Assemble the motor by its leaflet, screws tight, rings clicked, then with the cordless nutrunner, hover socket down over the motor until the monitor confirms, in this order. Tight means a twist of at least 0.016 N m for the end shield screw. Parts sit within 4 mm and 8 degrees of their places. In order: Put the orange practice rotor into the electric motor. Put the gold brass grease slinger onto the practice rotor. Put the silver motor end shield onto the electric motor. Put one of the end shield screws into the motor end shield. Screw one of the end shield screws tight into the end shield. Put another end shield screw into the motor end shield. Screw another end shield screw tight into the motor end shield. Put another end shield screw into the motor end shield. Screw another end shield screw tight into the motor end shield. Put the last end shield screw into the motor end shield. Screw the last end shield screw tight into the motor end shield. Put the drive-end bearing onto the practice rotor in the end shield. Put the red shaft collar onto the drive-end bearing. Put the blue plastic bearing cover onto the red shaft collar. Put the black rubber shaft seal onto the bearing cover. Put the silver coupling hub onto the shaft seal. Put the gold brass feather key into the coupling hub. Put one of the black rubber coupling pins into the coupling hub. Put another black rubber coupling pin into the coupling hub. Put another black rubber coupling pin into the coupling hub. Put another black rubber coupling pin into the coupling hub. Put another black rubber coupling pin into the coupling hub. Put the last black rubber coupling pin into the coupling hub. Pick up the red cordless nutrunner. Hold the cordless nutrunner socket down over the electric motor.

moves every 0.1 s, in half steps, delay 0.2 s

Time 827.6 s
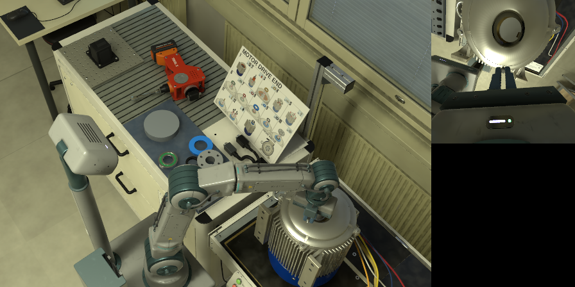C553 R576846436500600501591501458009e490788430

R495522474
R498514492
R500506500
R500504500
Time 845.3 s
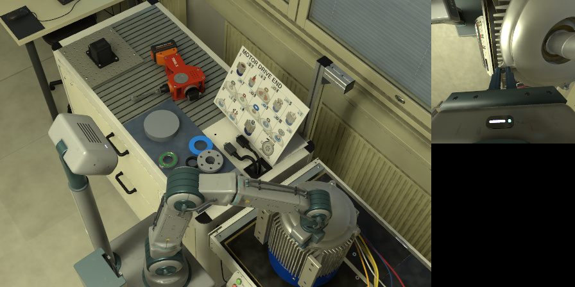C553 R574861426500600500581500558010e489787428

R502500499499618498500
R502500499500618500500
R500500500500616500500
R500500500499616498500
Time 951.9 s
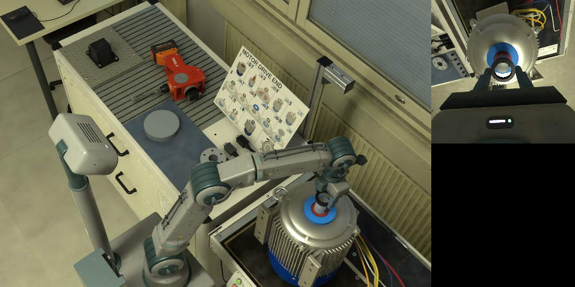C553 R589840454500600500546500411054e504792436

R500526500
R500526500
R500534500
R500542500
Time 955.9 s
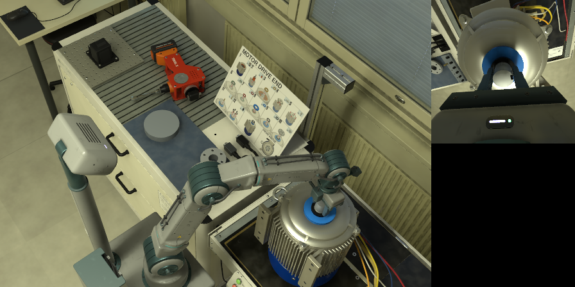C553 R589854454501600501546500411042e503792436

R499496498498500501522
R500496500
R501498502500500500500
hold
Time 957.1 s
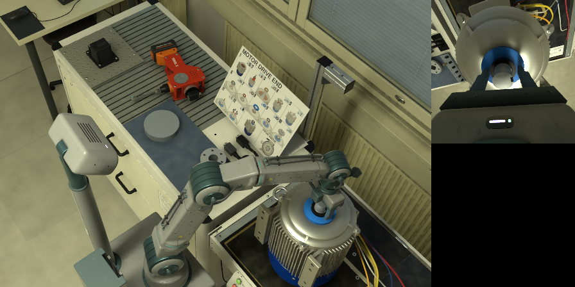C553 R589856454500600500546500411064e504792436

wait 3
R500496500500500500496
R500494500
hold
hold
R500500500
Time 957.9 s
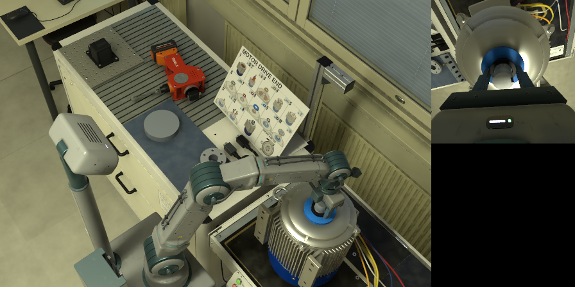C553 R589856454500600500546500411057e504792436

hold
hold
hold
R500500500500500500513
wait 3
R500492500
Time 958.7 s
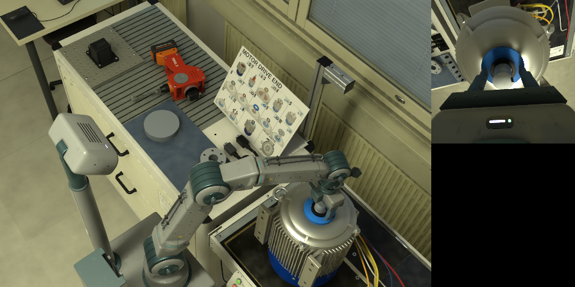C553 R589856454500600500546500411070e504792436

R499474498
R500456500
R499442502
R497440519500500500503
R492448550500498500500
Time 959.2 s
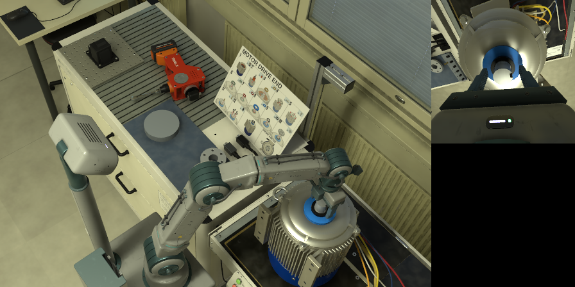C553 R589851454500600500546500411070e504792436

R488464580500496500500
R481484600500496500500
R475500610500496500504
R469510611500494500500
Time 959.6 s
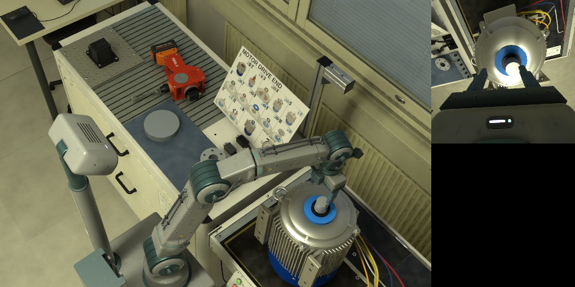C553 R588840463500600500547500412073e504793438

R465516611500494500503
R458524606
R455530603502496499503
R449534598502494499500
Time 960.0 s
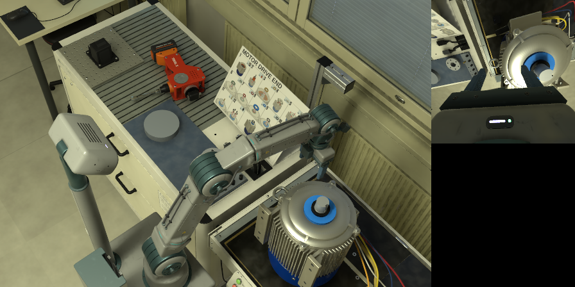C553 R582842485500600500550500414080e505794445

R448538594500494500503
R443546589500494500500
R442554586502494499503
R438560578502494501500
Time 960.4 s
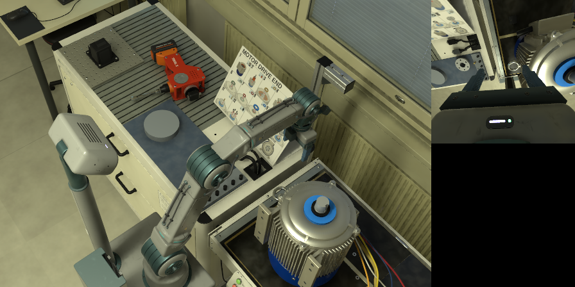C553 R571849506500600500553500415086e503795452

R438566570501494502503
R439574566500494500500
R439578559502496499503
R440582553502496499500
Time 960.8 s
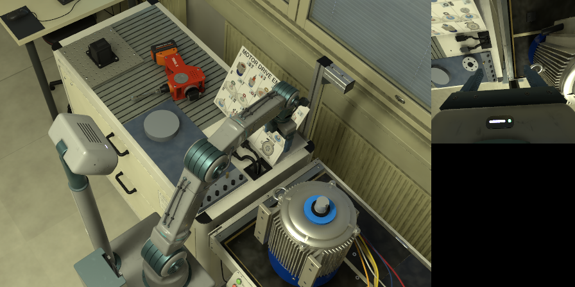C553 R559861522500600500557500418092e501796457

R442584548500494500503
R442588546500494500500
R439588543500494500503
R436586542502494499500
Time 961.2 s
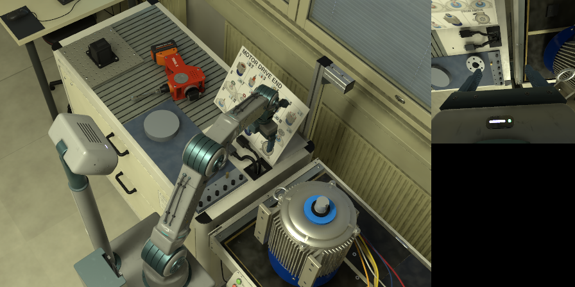C553 R547878534500600500560500420098e500798463

R436586540
R435586538500496500500
R433588536500494500506
R431586535500494500500
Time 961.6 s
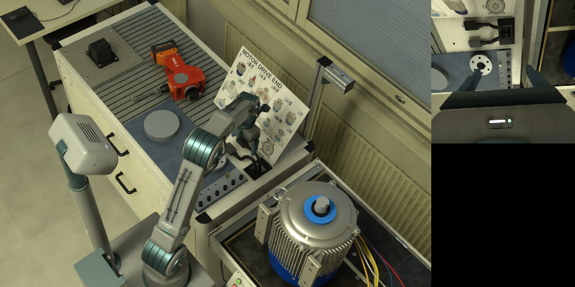C553 R534896543500600500562500422101e499801471

R430584533502494499500
R429584529
R434576526501496502503
R449558520501496502500
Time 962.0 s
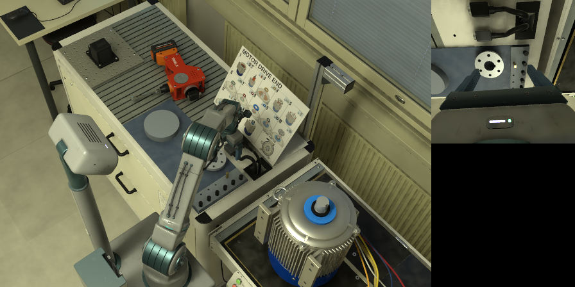C553 R519915550501600500565500424107e497807481

R468536513
R483518505
R492508502
hold
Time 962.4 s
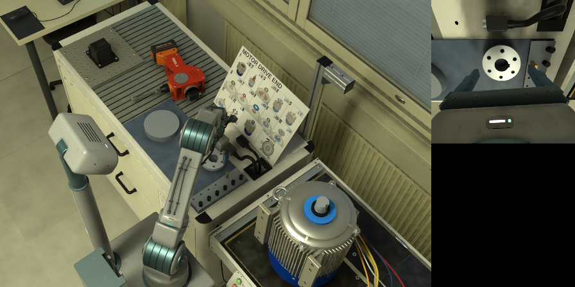C553 R509927554500600500567500426110e495813489

hold
hold
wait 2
R502510499
R501522498
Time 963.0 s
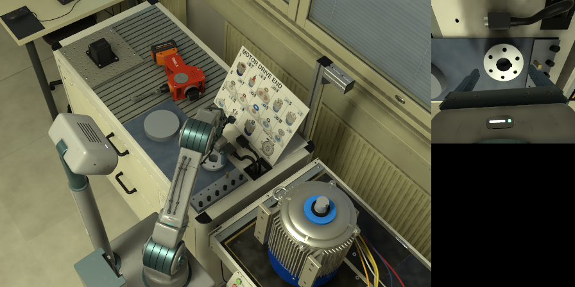C553 R508928555500600500567500426110e494813489

R501532498
R502534499
R502532499
R500528500
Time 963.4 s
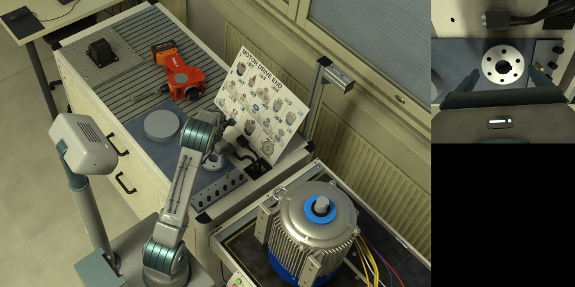C553 R508933554500600500567500426110e495815491

R498522501
R500514500
R500506500
hold
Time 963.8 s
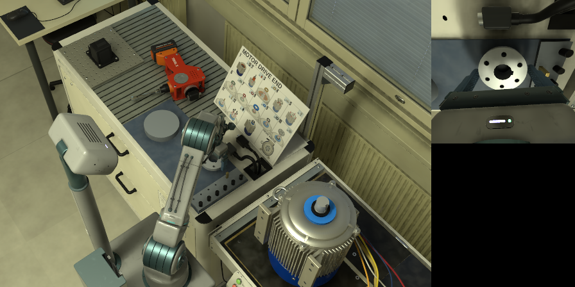C553 R508938555500600500567500426110e496818494

hold
R500500500500498500460
R500500500500498500460
R500500500500500500460
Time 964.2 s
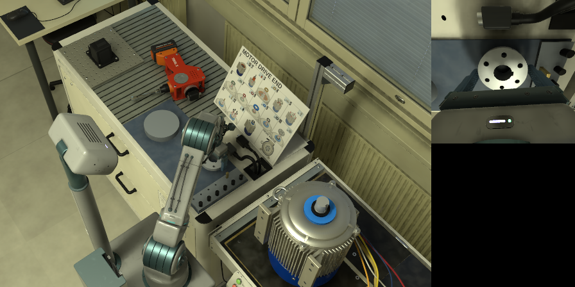C553 R508939554500600500567500426110e496818494

R500500500500500500490
R500500500500500500490
R500500500500500500490
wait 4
R500484500
R500468500
R502448499
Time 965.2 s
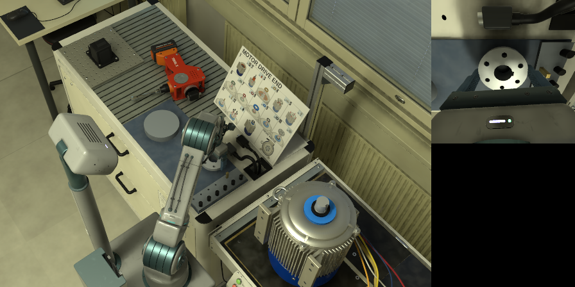C553 R508939555500600500568500426102e496818494

R505436497
R517424493
R532420489
R553416480
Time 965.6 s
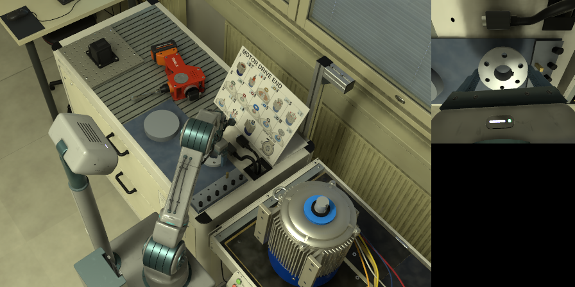C553 R508930554500600500568500426102e495814490

R567416472
R574416466
R576416466
R573416462499498498500
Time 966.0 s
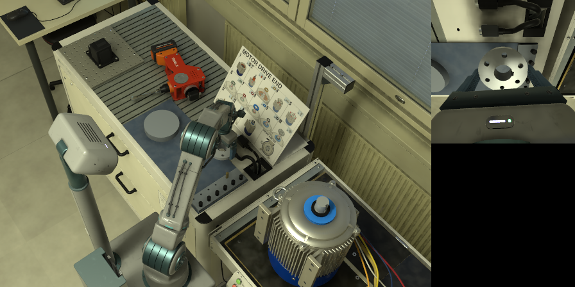C553 R518913551500600500568500426102e497807481

R570416461
R570414459
R569414457
R566414454498498501500
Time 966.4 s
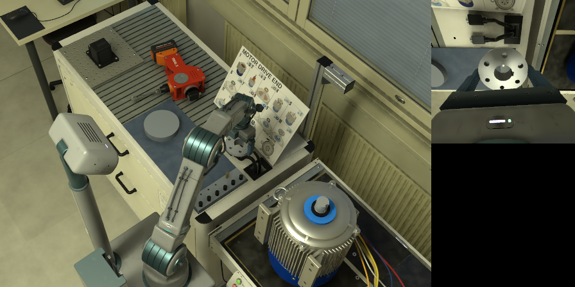C553 R533896543500600500568500427102e499801471

R564412452
R561412451
R561414449
R560416445
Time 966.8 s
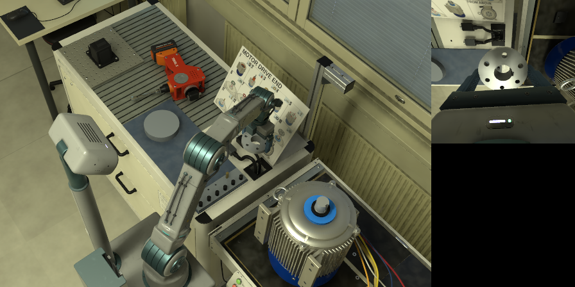C553 R547878534500600500569500428102e500798463

R558418439500498500500
R559424433
R560428428
R558434423
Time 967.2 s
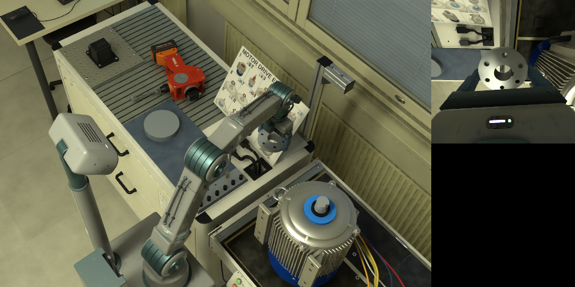C553 R559861522500600500570500428102e501796457

R557440417
R555448409500498500500
R552452406
R547458403
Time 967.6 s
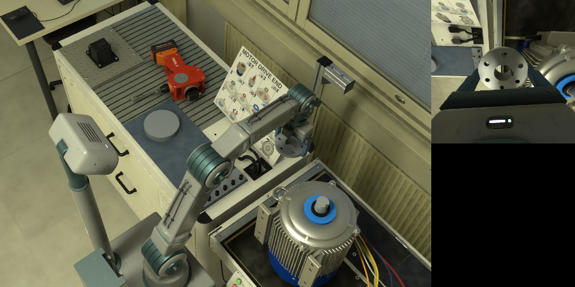C553 R571847507500600500570500429102e503795451

R541462398
R538468393
R536472391
R529480389500498500500
